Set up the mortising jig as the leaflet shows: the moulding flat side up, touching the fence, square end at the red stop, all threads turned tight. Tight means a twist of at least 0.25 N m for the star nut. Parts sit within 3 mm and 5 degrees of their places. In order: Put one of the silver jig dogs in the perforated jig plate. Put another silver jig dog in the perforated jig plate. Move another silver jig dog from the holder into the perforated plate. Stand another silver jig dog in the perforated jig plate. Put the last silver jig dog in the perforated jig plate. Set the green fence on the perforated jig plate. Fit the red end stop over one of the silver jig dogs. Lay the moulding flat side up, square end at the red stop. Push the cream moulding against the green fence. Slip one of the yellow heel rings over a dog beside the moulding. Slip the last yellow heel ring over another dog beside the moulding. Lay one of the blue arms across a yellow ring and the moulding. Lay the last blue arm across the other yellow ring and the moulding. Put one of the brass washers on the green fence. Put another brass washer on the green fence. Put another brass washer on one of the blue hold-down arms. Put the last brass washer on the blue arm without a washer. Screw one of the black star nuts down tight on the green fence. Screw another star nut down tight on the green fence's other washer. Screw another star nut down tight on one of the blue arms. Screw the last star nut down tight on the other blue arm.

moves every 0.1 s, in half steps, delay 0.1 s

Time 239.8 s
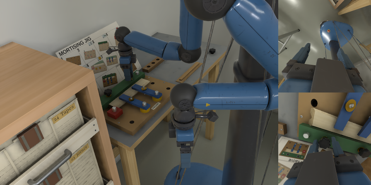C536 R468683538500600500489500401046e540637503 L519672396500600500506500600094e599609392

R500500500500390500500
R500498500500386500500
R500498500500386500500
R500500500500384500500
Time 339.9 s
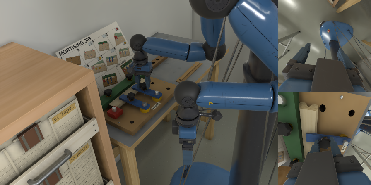C536 R486684514500600500591500458037e564636501 L522672399500600500514500599094e601609388

hold
hold
hold
hold
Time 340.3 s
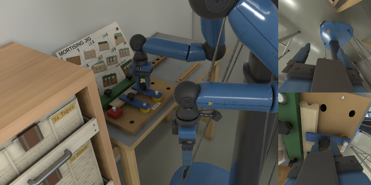C536 R486684513500600500595500470035e564636501 L522672398500600500514500599094e601609388

R500500500500516500500
R500500500500532500500
R500500500500536500500
R500500500500532500500
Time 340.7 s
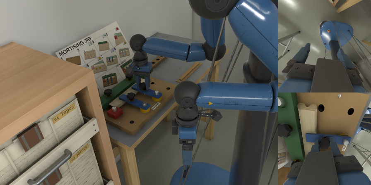C536 R486684513500600500592500460035e564636501 L522672399500600500514500599094e601609388

R500500500500528500500
R500500500500524500500
R501500502500518500500
R501500502500514500500
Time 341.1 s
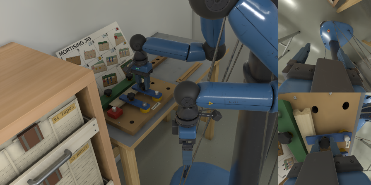C536 R486684513500600500582500443035e564636501 L522672399500600500514500599094e601609388

R500500500500510500500
hold
hold
R500500500500504500513
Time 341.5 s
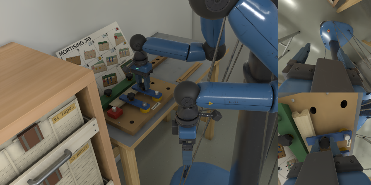C536 R486684513500600500580500439035e564636501 L522672399500600500514500599094e601609388

hold
hold
hold
hold
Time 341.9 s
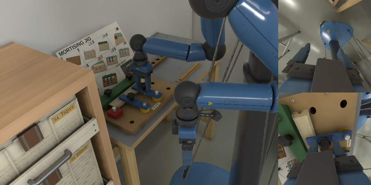C536 R486684513500600500579500438048e565636501 L522672399500600500514500599094e601609388

hold
R500488500
R500468500
R502454499500498500500
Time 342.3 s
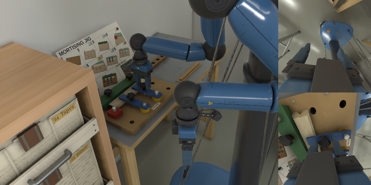C536 R486682513500600500579500438048e564636501 L522672399500600500514500599094e601609388

R506452494500492500500
R519458480500474500500
R538466462500452500500
R558474444500436500500
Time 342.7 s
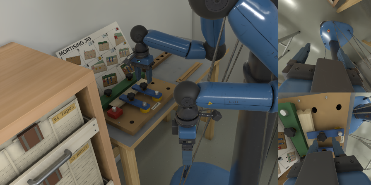C536 R489673510500600500586500450048e565636502 L522672399500600500514500599094e601609388

R572480428500426500500
R581486420500420500500
R583490419499420498500
R575494426499424498500
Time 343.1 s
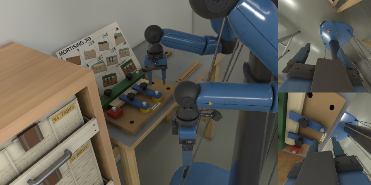C536 R505669495499600501600500504048e579632507 L522672398500600500514500599094e601609388

R563496437499430498500
R545498454497444499500
R526498474497466499500
R511500487499484498500
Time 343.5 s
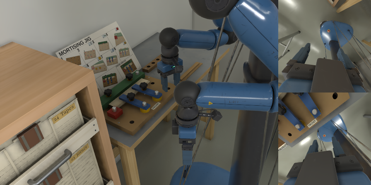C536 R517668483499600500587500549048e584629522 L522672399500600500514500599094e601609388

R504500495
hold
hold
hold
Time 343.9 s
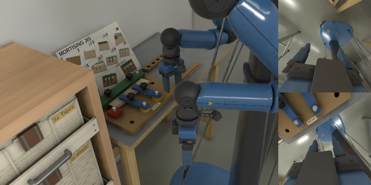C536 R518667482500600500585500553048e583629524 L522672399500600500514500599094e601609388

hold
hold
hold
hold
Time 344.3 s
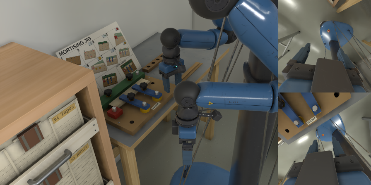C536 R518668482500600500585500553048e583629524 L522672399500600500514500599094e601609388

hold
hold
hold
hold
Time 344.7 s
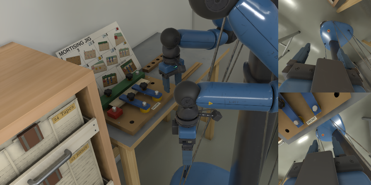C536 R518668482500600500585500553048e583629524 L522672399500600500514500599094e601609388

done
